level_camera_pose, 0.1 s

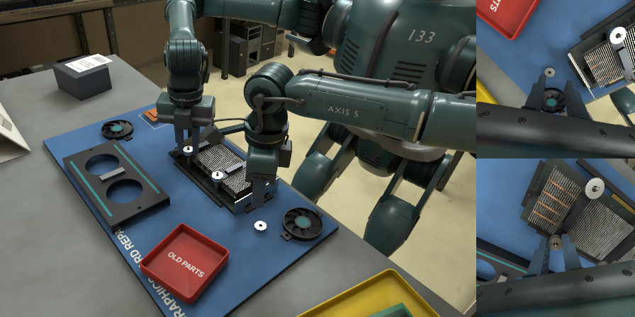R -85 474 621, 0 100 0, 100 0 -8, 21. L 59 448 459, 1 100 -1, 11 1 99, 30. Base. Camera 544, 3 63 78, 100 -5 0
R479619405500600500600500492021 L515612365501600499511501599030 B500500500

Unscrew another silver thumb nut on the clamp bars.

R479618405500600500600500496000
